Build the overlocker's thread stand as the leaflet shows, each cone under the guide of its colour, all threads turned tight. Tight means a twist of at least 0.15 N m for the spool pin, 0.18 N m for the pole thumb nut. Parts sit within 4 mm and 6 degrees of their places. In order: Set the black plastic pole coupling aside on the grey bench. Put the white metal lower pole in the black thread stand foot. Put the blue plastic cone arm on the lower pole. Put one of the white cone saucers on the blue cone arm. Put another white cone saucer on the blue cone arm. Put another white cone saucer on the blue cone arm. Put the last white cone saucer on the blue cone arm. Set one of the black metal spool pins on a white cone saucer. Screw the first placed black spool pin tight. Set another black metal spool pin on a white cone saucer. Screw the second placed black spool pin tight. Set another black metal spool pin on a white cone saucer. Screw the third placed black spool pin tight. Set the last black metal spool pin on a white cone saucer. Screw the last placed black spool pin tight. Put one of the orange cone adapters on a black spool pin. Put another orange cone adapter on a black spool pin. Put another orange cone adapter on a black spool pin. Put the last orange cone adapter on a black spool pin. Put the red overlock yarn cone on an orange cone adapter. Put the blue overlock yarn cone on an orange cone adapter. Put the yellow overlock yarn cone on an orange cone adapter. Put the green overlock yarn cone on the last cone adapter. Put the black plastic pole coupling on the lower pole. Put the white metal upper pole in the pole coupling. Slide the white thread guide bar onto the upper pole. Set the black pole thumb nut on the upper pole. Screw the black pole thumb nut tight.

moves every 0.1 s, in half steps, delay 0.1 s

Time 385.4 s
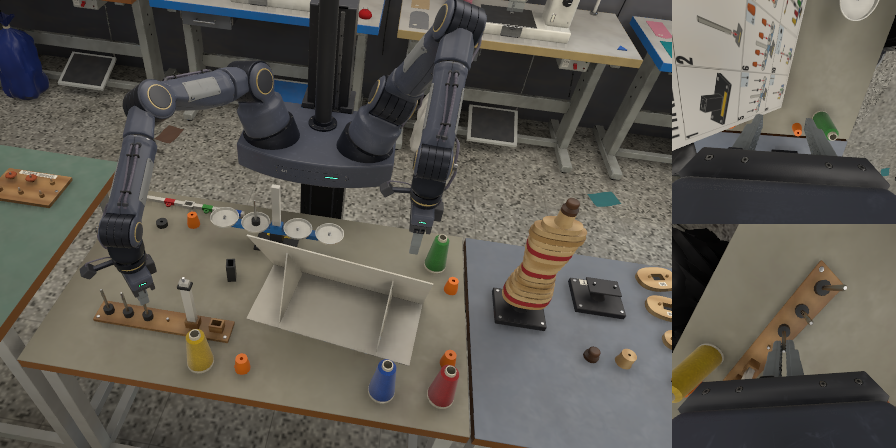C545 R402754438500600500440500580006e404664510 L561718461500600500514500599060e574613524

R503458503
R506442507500498500500
R516432515500494500500
R537444530500484500500e497452525
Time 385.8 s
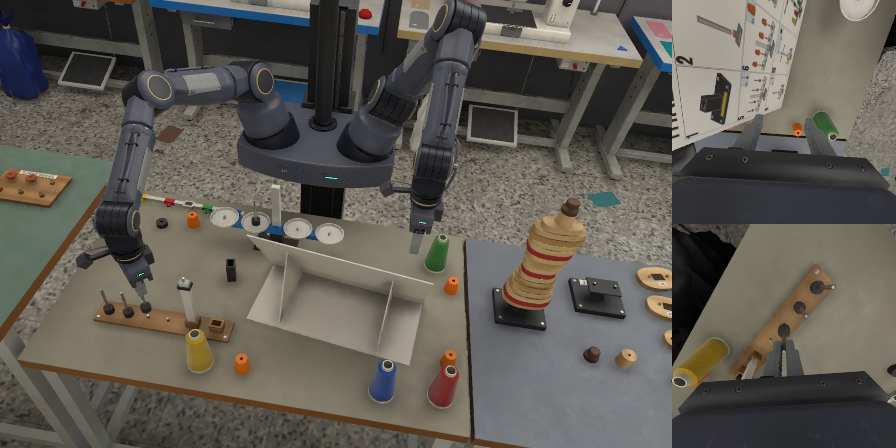C545 R402745438500600500440500580006e404658512 L561718461500600500514500599060e574613524

R559472545500472500500e493456527
R571486554500466500500
R576490559500464500500
R574492558502464501500
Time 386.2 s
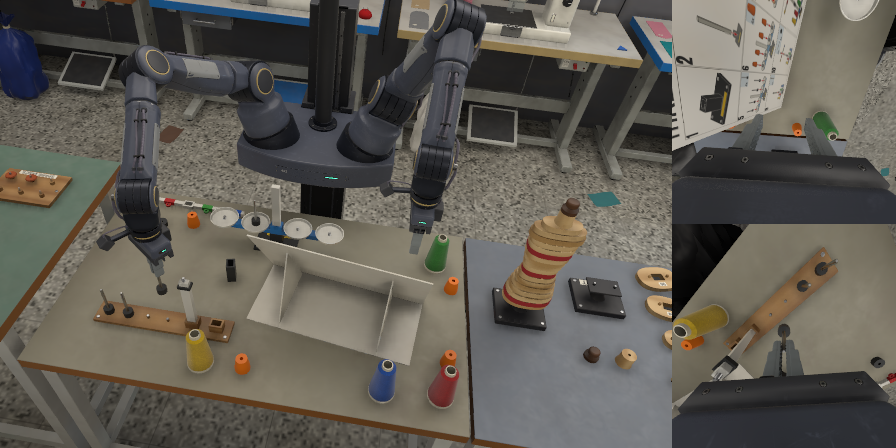C545 R414737447500600500426500567006e403647519 L561718461500600500514500599060e574613524

R574492558500464500500
R576490559501464498500
R575490560501466498500
R574492558500466500500
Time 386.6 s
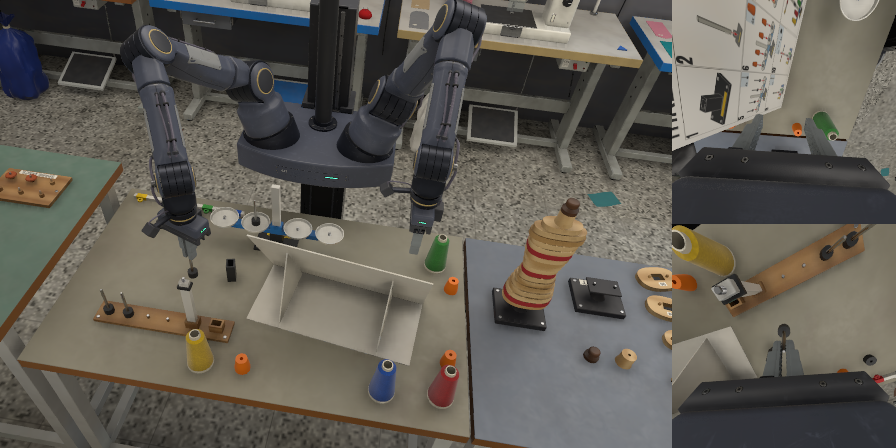C545 R430735459500600500410500544006e404638523 L561718461500600500514500599060e574613524

R576492559500464500500
R574492558502466501500
R574492558500466500500
R576492559501464498500
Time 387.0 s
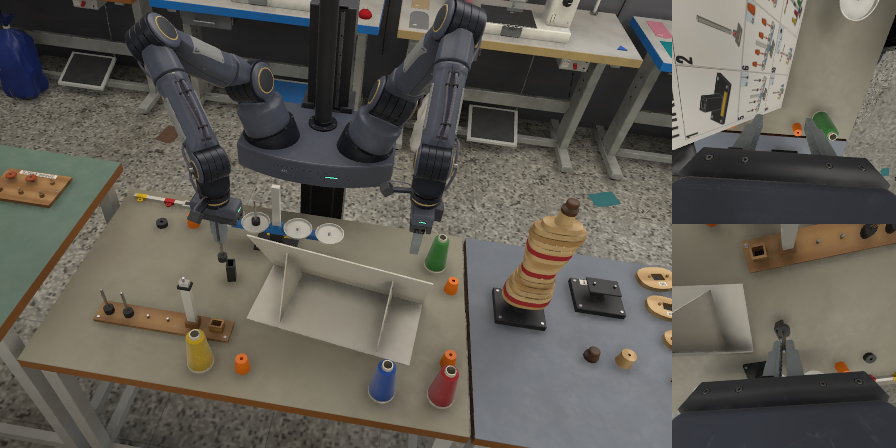C545 R446734472500600500402500520006e408633526 L561718461500600500514500599060e574613524

R573492560501466498500
R572492557500466500500
R572492557500466500500
R576492559500464500500e525498486
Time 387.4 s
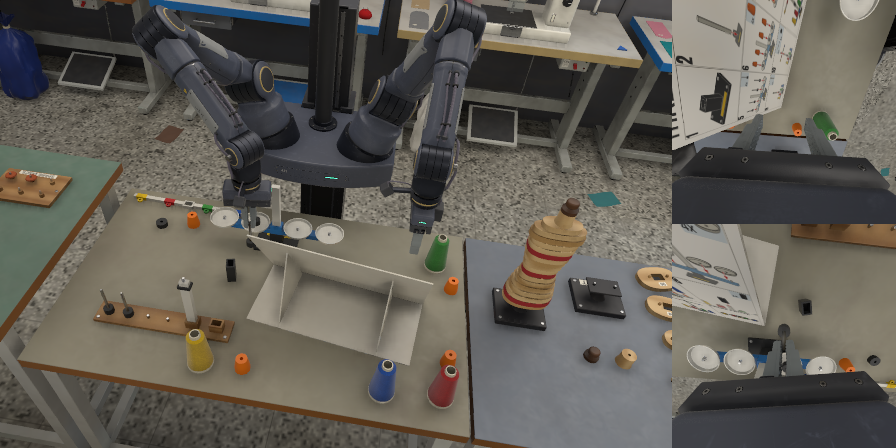C545 R462732484500600500400500493006e413629526 L561718461500600500514500599060e574613524

R576492559500464500500
R574492558503466499500
R572492557503466499500
R561504551500468500500
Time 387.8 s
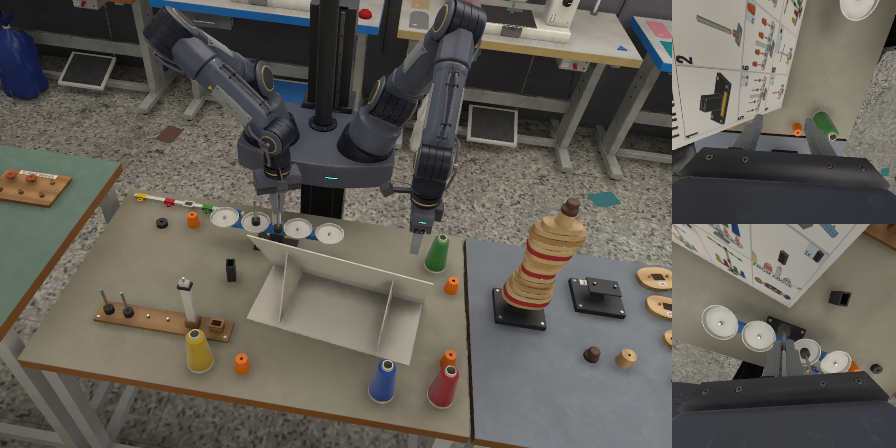C545 R479731497500600500406500466006e419628523 L561718461500600500514500599060e574613524

R548514541500470500500
R526520521501478498500
R510522508501486498500
R500514504
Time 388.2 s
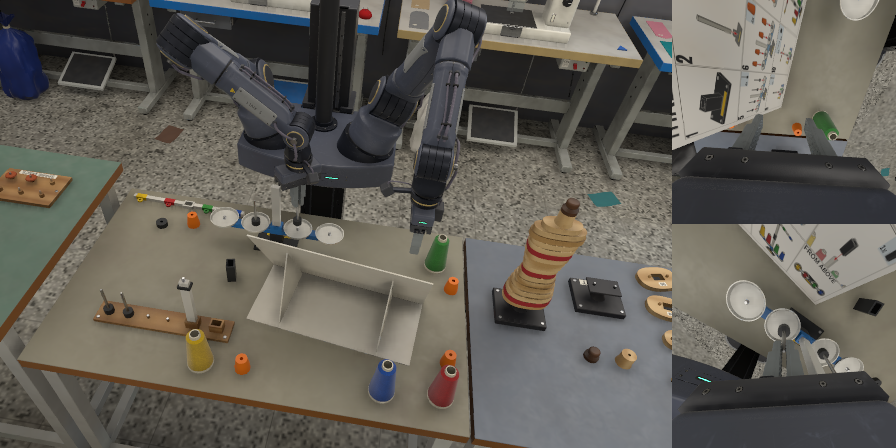C545 R490733505500600500415500447006e427630518 L561718461500600500514500599060e574613524

R499504502498498499500
hold
R499498502
hold
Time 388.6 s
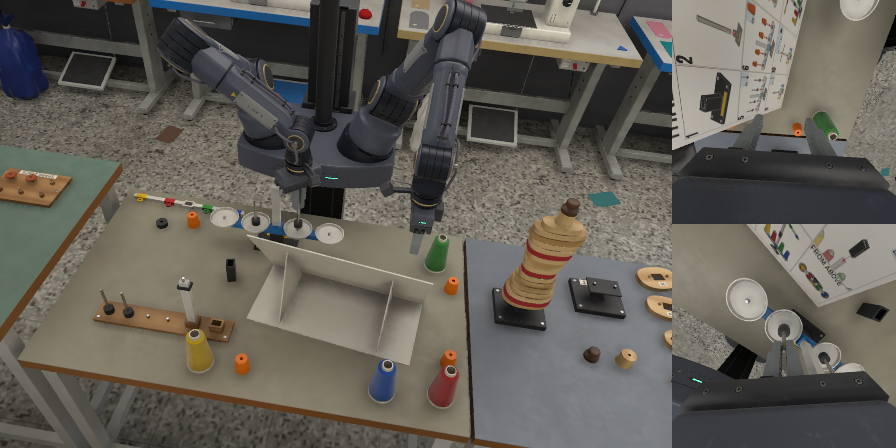C545 R490735505500600500417500444006e427631516 L561718461500600500514500599060e574613524

hold
hold
R497500501
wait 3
R500500504
R500504504
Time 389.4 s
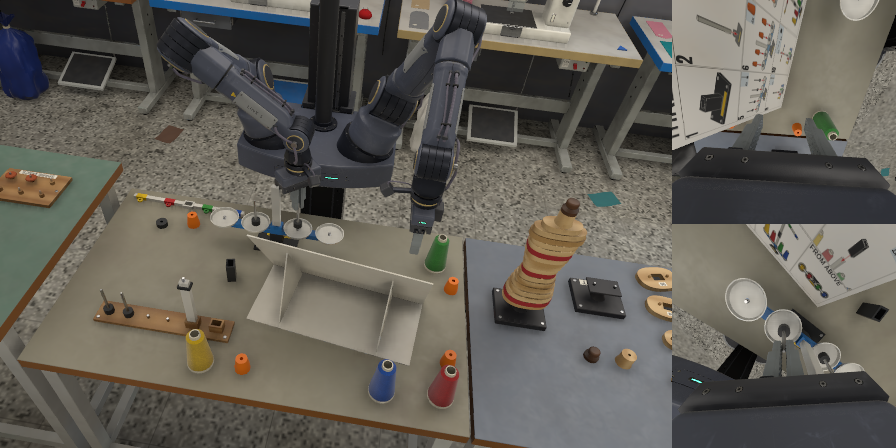C545 R490735505500600500417500444006e427631516 L561718461500600500514500599060e574613524

R500508504
R500506504
R499506504
R499508502
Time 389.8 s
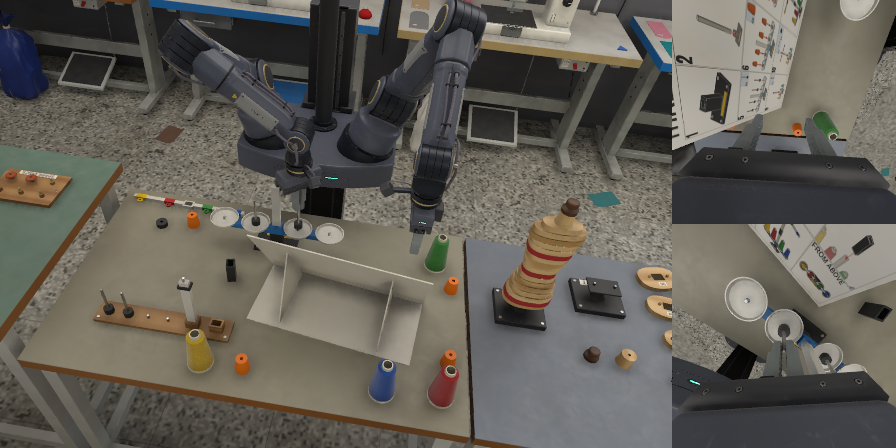C545 R490737506500600500417500444006e428631516 L561718461500600500514500599060e574613524

R499510502
R499508502
hold
hold
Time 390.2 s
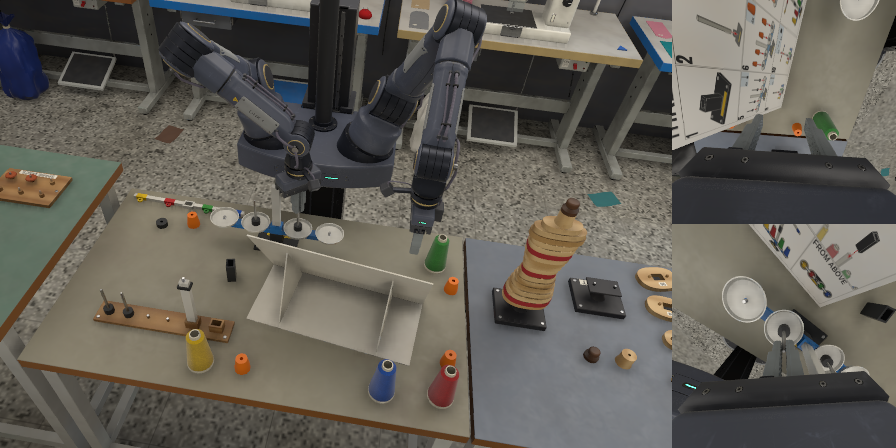C545 R490739506500600500417500444006e428632515 L561718461500600500514500599060e574613524

hold
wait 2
R499500502500504500500
R499500502500524500500
R499500502500550500500
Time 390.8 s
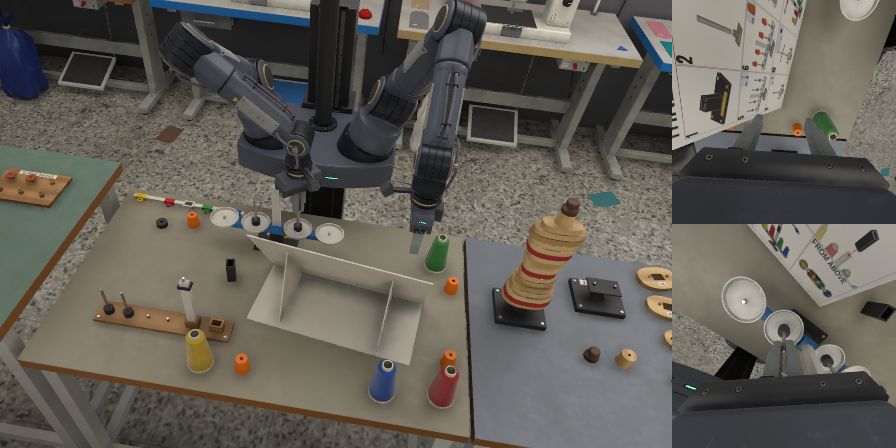C545 R490739506500600500415500447006e428632515 L561718461500600500514500599060e574613524

R499500502500578500500
R499500502500598500500
R499500502500606500500
R499500502500610500500
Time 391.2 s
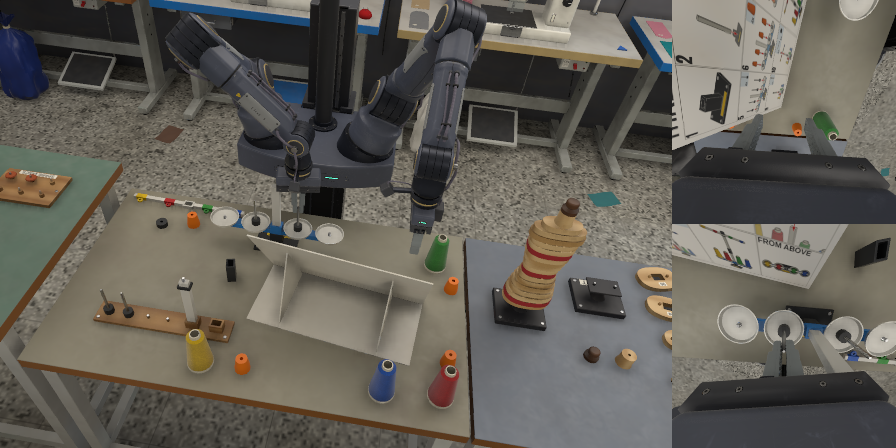C545 R490739506500600500400500506006e432628517 L561718461500600500514500599060e574613524

R499500504500612500500
R499500504500612500500
R499500502502610501500
R497500501502610501500
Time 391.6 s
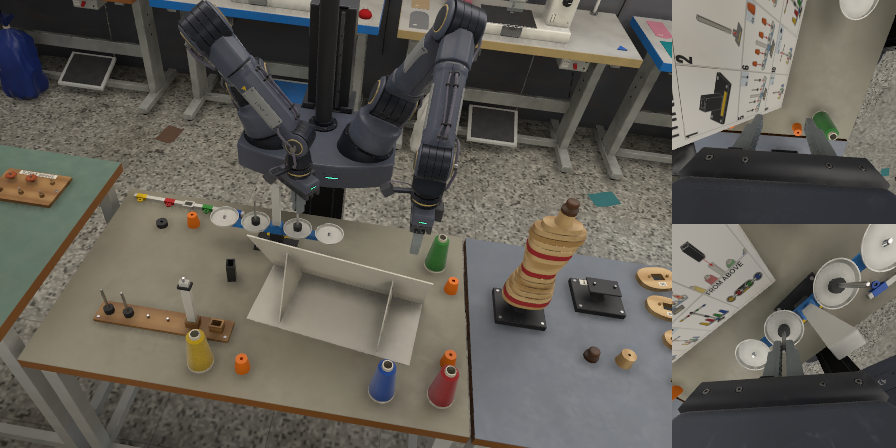C545 R490739506500600500439500579006e438623521 L561718461500600500514500599060e574613524

R497500501500608500500e527484513
R499500504499610502500
R499500504499610502500
R499500504500610500500
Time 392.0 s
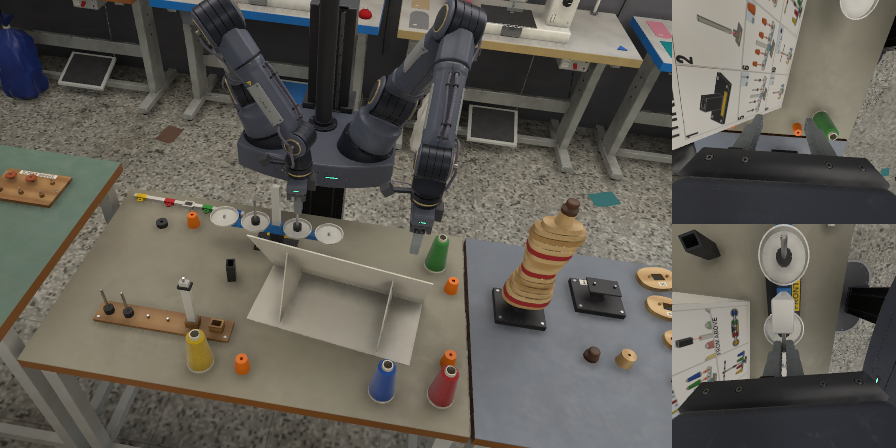C545 R490739506500600500517500599006e445619524 L561718461500600500514500599060e574613524

R497500503500610500500
R499500502500610500500
R499500502500612500500
R499500502500610500500
